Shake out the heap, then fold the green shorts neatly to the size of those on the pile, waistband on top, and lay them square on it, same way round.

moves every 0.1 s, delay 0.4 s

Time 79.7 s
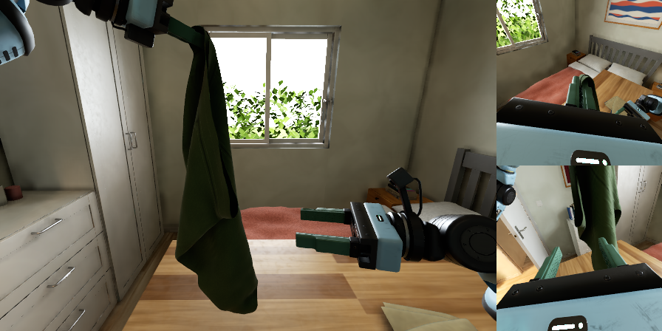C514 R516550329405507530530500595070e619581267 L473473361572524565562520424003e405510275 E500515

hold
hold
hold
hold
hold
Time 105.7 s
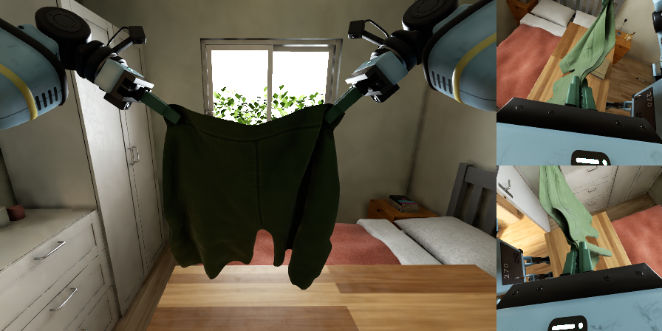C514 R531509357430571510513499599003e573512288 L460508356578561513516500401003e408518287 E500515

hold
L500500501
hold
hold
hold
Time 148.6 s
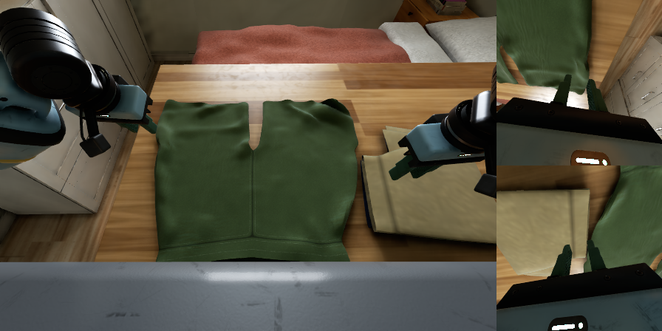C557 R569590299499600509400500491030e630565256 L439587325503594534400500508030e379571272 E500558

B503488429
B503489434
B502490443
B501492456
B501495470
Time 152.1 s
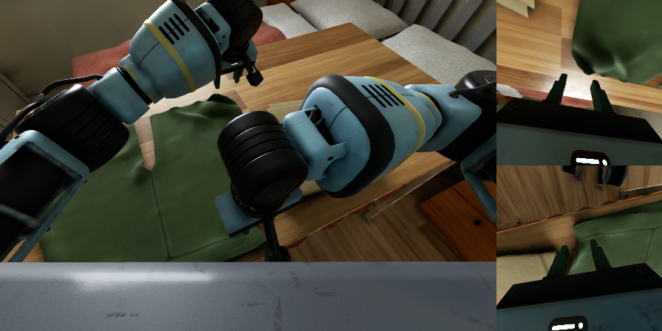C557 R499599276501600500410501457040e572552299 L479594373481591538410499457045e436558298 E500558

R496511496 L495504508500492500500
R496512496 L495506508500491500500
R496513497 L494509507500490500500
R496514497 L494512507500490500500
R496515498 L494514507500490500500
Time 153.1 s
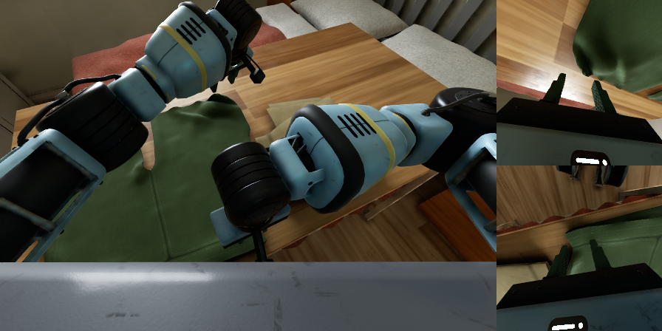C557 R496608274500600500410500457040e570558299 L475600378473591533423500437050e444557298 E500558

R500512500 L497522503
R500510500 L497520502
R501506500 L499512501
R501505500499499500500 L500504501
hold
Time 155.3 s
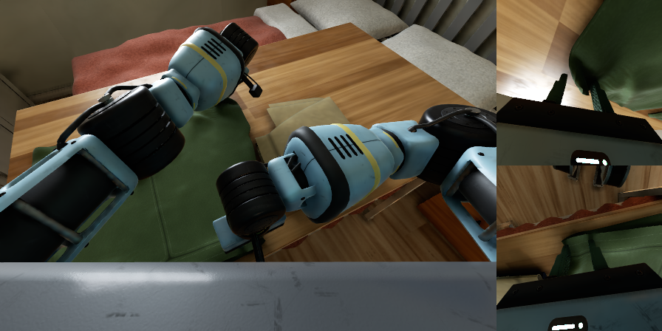C557 R496617274499600499410499457035e570563297 L472615381470591529430500429044e459555295 E500558

L500501501
R502503501500500499497 L501500500500500500497
hold
R501503500500500499497 L500501501501500500497
hold
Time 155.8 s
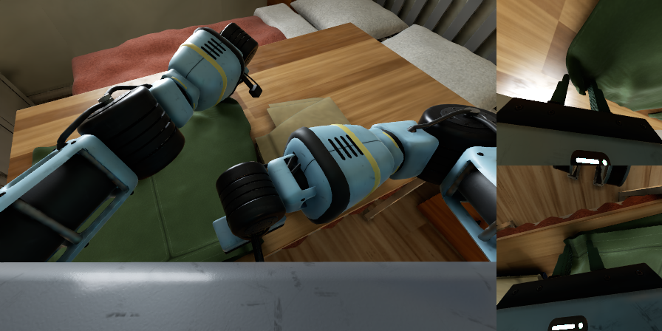C557 R496617273499600500410499457027e570563297 L472615381470591529430500429036e459555295 E500558

R501503500500500499497 L500501500500500500497
hold
R502503500500500499497 L500501501500500499497
hold
R501503500500500500497 L500501500500500500497
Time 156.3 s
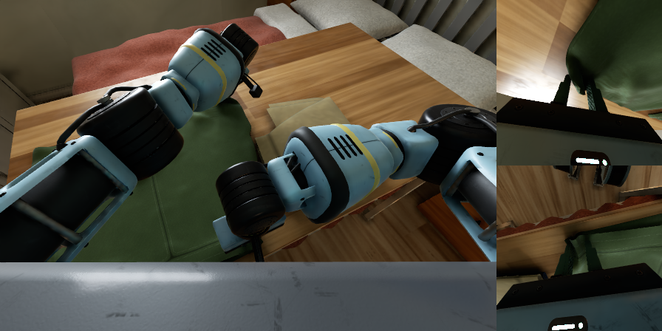C557 R496617274499600500410499457023e570563297 L472615381470590530430500429030e458556295 E500558

hold
R501503500500500499497 L500501500500500500497
hold
R501504500500500500497 L500500501500500500497
hold
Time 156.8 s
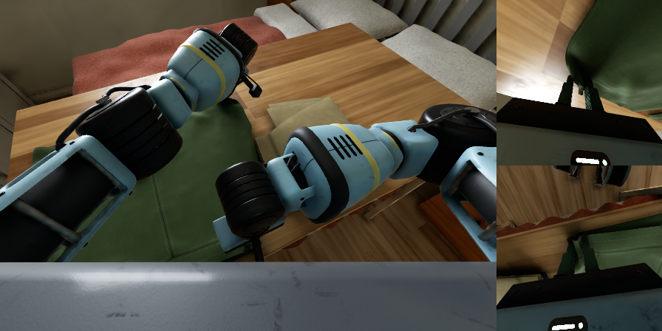C557 R496617274499600500410499457016e570563297 L472615381470591530430500429021e457556295 E500558

L501501501500500500497
L500501500
L500500500500500500497
R501503499499500499497
R501503499499500499496 L500500501500500500497
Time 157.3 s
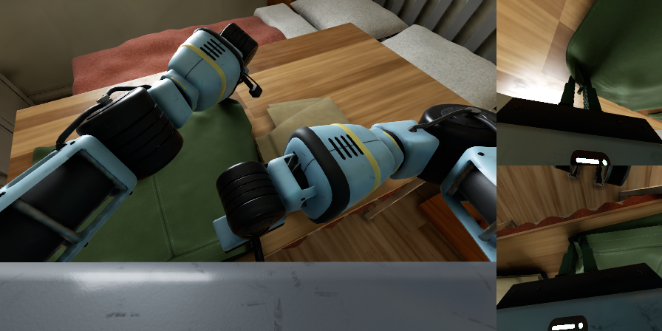C557 R496617274499600500410499457013e570563297 L472615381470591530430500429015e458556295 E500558

hold
L500501500500500500497
hold
hold
R502504500500500500495 L500500500
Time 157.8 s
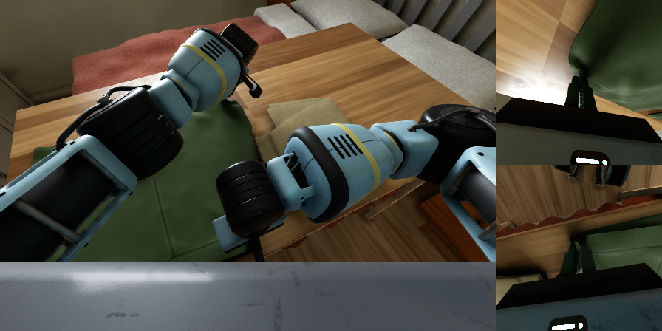C557 R496617274499600500410499457010e570563297 L472615381470591530430500429005e458556295 E500558

R501504500500500500495
R502504499500500499500
R501503499 L499500500
R498500498499500500500 L495494499500501501500
R495495496498500500500e495496502 L491488497500502503500
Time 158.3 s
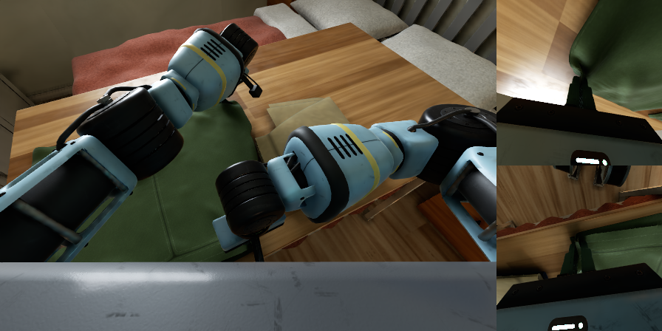C557 R496616274499600500410499457009e570563297 L472615381470591530430500429003e458556295 E500558

R492491495497500501500e494494502 L487483495500502503500
R490488495497500502500 L485481493500502504500
R489487495497500503500 L483480493500503504500
R489486495497500503500 L483479492500503504500e470498504
R488485495496500503500 L481477492500503505500
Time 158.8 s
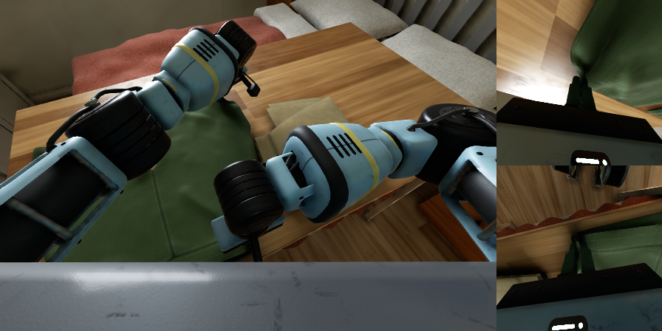C557 R495615273499600499410499457008e569563297 L470613381469590530429499430003e451559296 E500558

R488484494496499503500 L480475492500504505500
R487484494496499503500 L480475492500504505500
R486484493496500503500 L479474491500504505500
R486483493496500503500 L478474491500504505500
R486483494496500503500 L478474491501504504500
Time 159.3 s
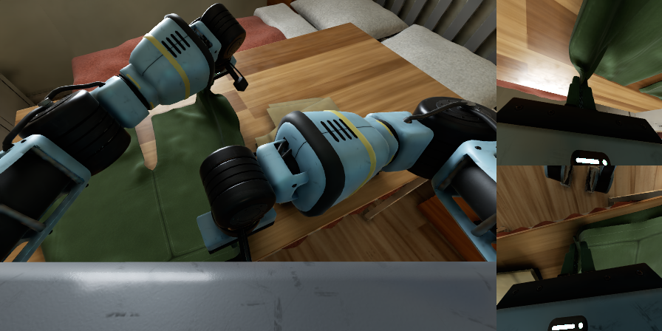C557 R489609270494600493410492458008e566561298 L461602377463587533425493434003e435559298 E500558

R486484493496500502500 L478475490502504502500
R485484493497500500500 L477475490503505500500
R485484493497499499500 L476475490503505499500
R485484493497499500500 L477476490503504499500e469492492
R485486493497500500500 L478478491503504499500e471491492
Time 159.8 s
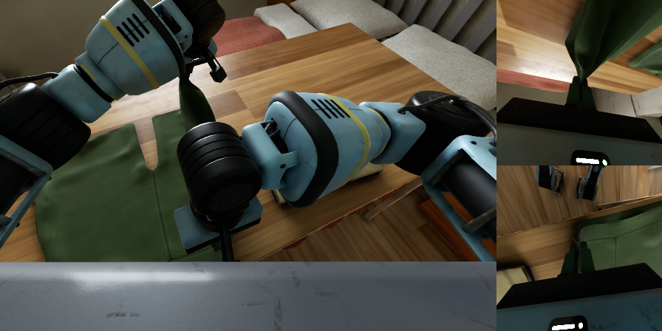C557 R482599267489598485411484458008e560559299 L450588372459584536421488440003e420557298 E500558

R486486493498500500500 L478479491503504499500
R486488493498499499500 L478481491503504499500
R486488494498499500500 L478481491503504499500
R486490494497500500500 L479484491503504499500
R487491494 L481486492504504499500
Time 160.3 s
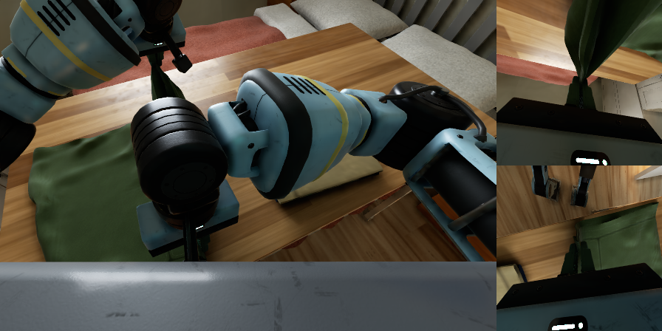C557 R474591264489597480411481458008e551556299 L438575366463582545416492446003e403554294 E500558

R488493494498500499500 L482489492503504500500
R489494495498499500500 L482491493503503500500
R490496495498499500500 L483493494503503499500
R491497495498500500500 L485495494503503499500
R491498496499500499500 L486498494502503498500
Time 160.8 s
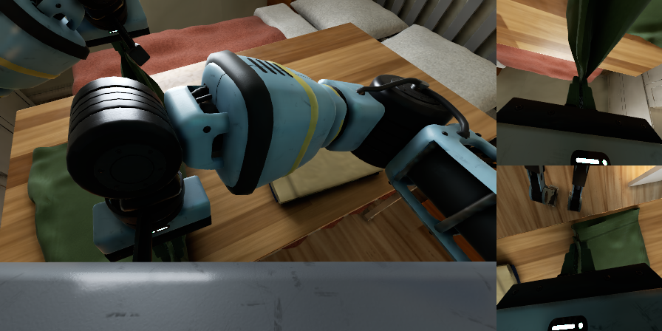C557 R467585260490597476411480458008e542553298 L426565361468579552412497452003e390552287 E500558

R492499497501500498500 L487500494501502497500
R495500498 L492500496
L497500499
hold
hold
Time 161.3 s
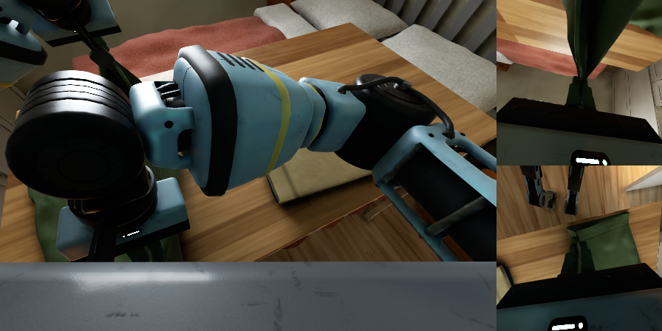C557 R462583258491596473412480458008e536552297 L418562357473577558410500457003e380553280 E500558

hold
hold
hold
hold
hold
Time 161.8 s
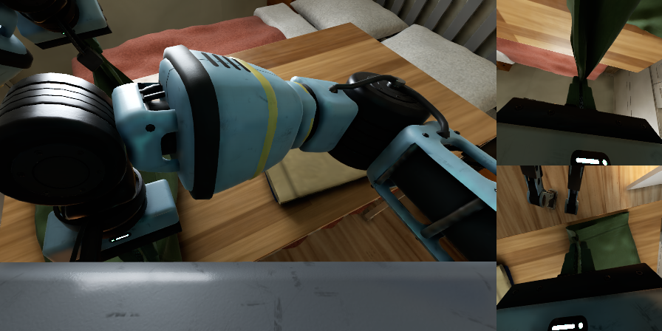C557 R460583257492596474411482458008e534551296 L416562356474577558409502458003e378553278 E500558

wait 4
L501500501
R502500501 L504500502500501500500 B499501502
R504500502500501500500 L507500504 B499502504
R505500502500502500500 L509500505500502500500e505497505 B499503506
R507500504 L512500507e507497506 B498503508
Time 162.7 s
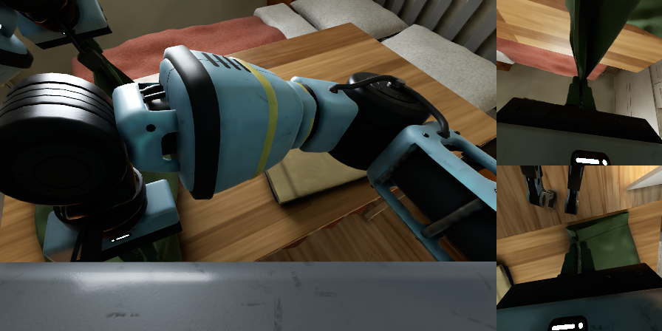C557 R460583257492596474411482458008e534551297 L416562356474577558409502458003e378553278 E500558

R509500506499502500500 L516500508501502500500e511498509 B497504511
R511499506499503500500 L520499509501503500500 B496505513
R512500506500503499500 L523500511500504500500 B496506514
R513500507500503499500 L525499512500504499500 B496507516
R515500508500504500500 L528500513500504500500 B496507518
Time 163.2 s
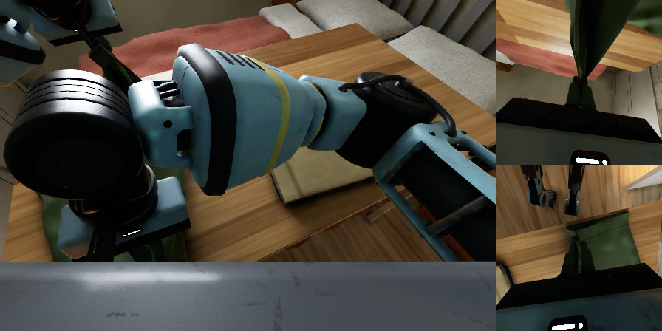C557 R463583259492596474410482459008e537551297 L421563359476578558408502460003e382552281 E500558

R516500508500504500500 L530500514501504500500 B495508519
R518500508500504500500e521498503 L534499514501504500500 B494508520
R519499509500505500500 L535499513501504500500 B494509521
R520499509500505500500 L537499513500505500500 B494509522
R521500509500505500500 L538501514500505500500 B494509523
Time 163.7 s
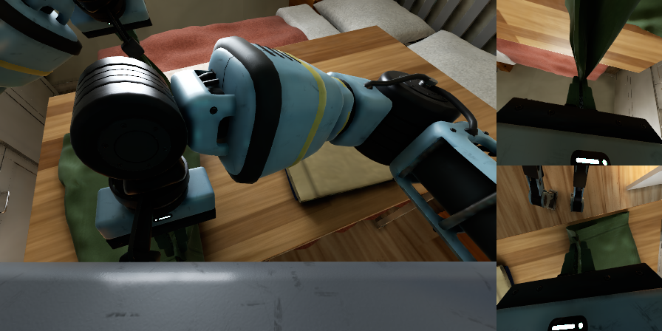C557 R470583263491596475408482465008e546552299 L434562366480578560406502466003e391552288 E500558

R521500509500505500500 L539500514500505500500e530492512 B494510524
R522500508499505500500 L540499512501505500500 B493510524
R521500507499504499500 L540499511501505500500 B493510524
R522499507500504500500 L540500511500505500500 B493510524
R522499507500505500500 L540500511500506500500 B494510524
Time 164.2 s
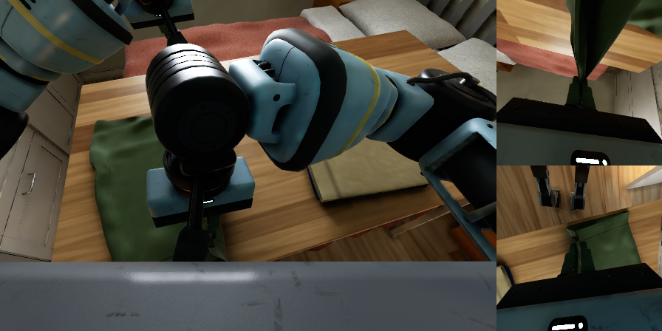C557 R481583268488596476405482474008e558552300 L453563373485577561404502474003e407551296 E500558

R522500507500505500500 L540500510501505499500 B494509524
R520500506500505500500 L538499508501505500500 B494509523
R520500505500505500500 L537499507500505500500e532490502 B494509522
R519500504500504500500 L535499506500504500500e531489500 B495508520
R518500504500503500500 L533500505501504500500 B495508519
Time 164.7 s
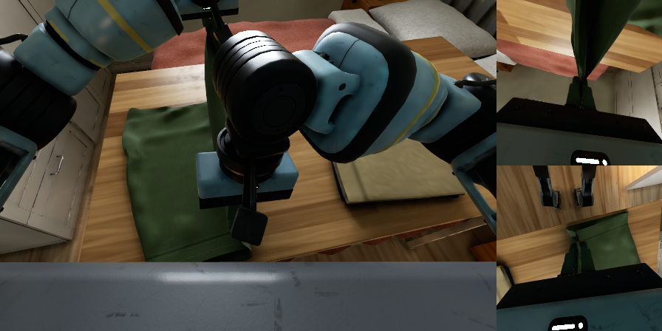C557 R492583272486596477403482482008e572553299 L475562380491577563401502483003e424547300 E500558

R518500504499503500500 L532501505501504500500 B495507518
R516500503499504500500 L528500504500504500500 B495507516
R514499502500503500500 L525499503500503500500 B496506515
R512499502500503500500 L522499502500503500500 B497505513
R510500502 L518500502 B497504511
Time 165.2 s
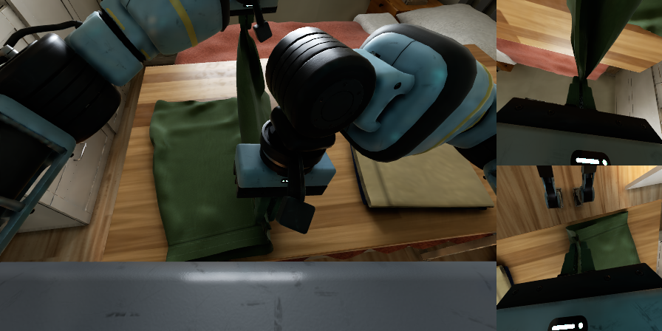C557 R503583275484596478402482490008e584554296 L494563383496577563400502491003e441543301 E500558

R508500502500502500500 L515500502500502500500 B498504508
R506500501 L512499501 B498503506
R504500501 L507499501 B499502505
hold
L502500500
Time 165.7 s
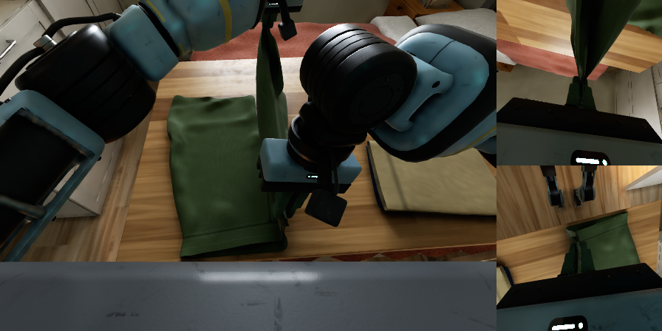C557 R509583276483596478402482495008e591555293 L506563385499578563400502496003e453540298 E500558

hold
L500500500
hold
hold
hold
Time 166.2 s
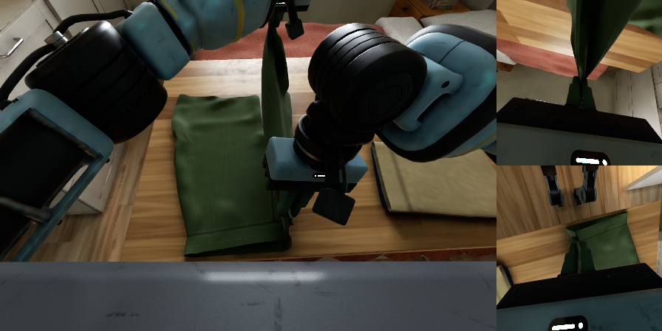C557 R511583277483596479402482496008e593555293 L509563385499577563400502497003e457538297 E500558

hold
R499500499 L498499499
R495498497500500498500 L488497497500501498500
R490496494501500497500 L478496496499501496500
R487498495501500496500 L474500497498501495500
R488502497501500495500 L479505498498502495500
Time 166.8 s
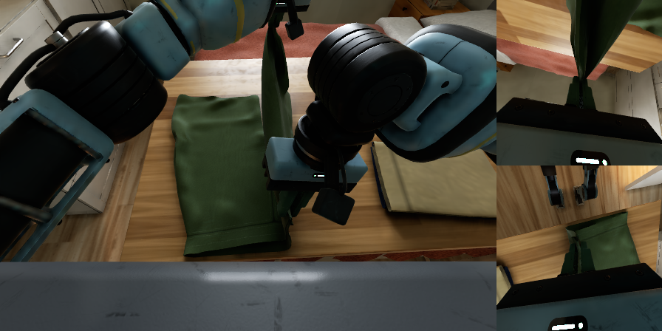C557 R511583277483596479402482496008e593555293 L509562385499577563400502497003e457538297 E500558

R489505499501500495500e482489508 L482509499498503495500
R489507499502500495500e483483507 L481511500498503495500
R487508500502500495500e482487507 L478513500498503494500
R486509499502500494500 L478514499498503494500
R486511498501500494500 L477518499498503494500
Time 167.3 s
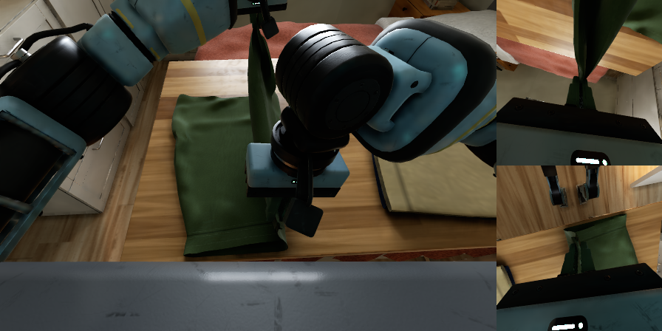C557 R505583275490598480401488495008e585553296 L499563384507579562400509499003e444544300 E500558

R485511499502500494500 L477517500499503493500
R485512499502501493500 L475521500498504493500
R484513499502500493500e471506502 L475521500498504493500e472516492
R484514499502500493500e472509501 L474523499498504493500
R485515499502500493500 L475524499498504494500
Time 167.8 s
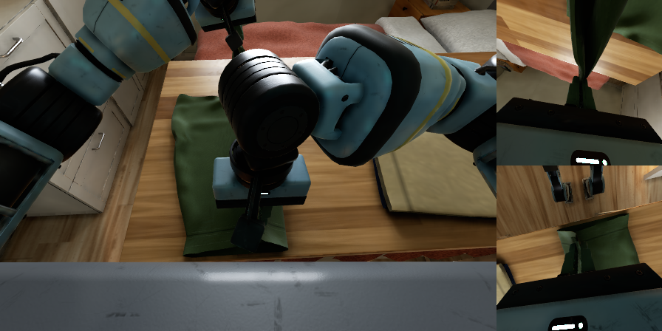C557 R498588274500599484400499495008e574547300 L487571383518579558402520504003e429552299 E500558

R485515498502500493500 L475526499498504494500
R484514499502500494500 L475524500499504494500
R484516499502500494500 L475526499499504495500
R485516499502500493500 L476525499499504495500
R486515499502499493500 L476525499499503496500
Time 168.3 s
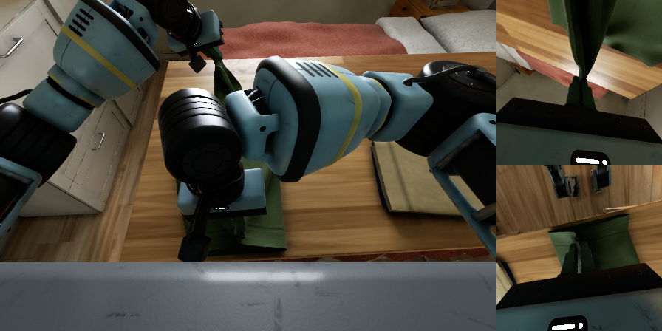C557 R490595273513598487401513495008e558550301 L474583383532578553406532510003e414563295 E500558

R486514499502499494500 L477524500499503496500
R487514499502500494500 L479524500499503496500
R488514499502500495500 L480523500499503496500
R488513499502500495500 L481521499499503497500
R489512499501500495500 L482519499499503497500
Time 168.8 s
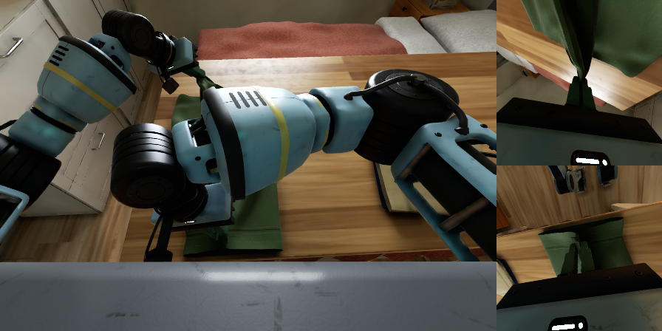C557 R482604273526596491403525495008e543552299 L460597382543576549410540516003e404571289 E500558

R490510499501500496500 L484517500500503497500
R492509499501499496500 L486516500500502498500
R495506499 L492509500500501499500
hold
L500501500
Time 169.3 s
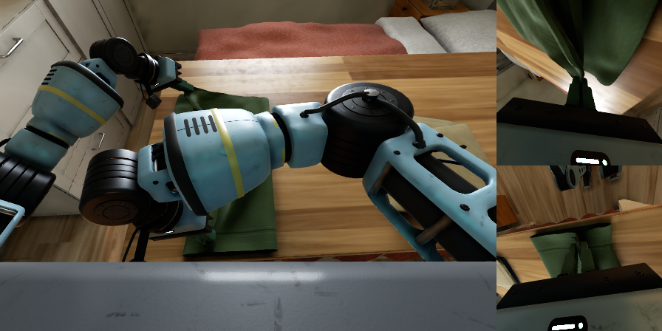C557 R475611272535593494406535496008e532554295 L450608382551574545414547520003e401576284 E500558

hold
L500500500
R500500500500500500520 L500500500500500500522
hold
hold
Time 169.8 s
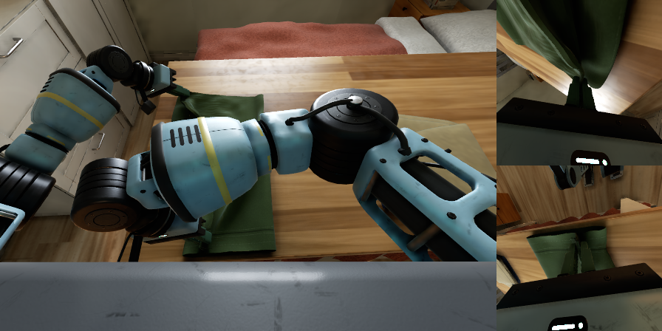C557 R473613272538592495407537495008e527555293 L447611381552573544415548522003e400578283 E500558

hold
hold
hold
R499500500500501501500 L499500500
R495500500500501504500e501491502 L493500501
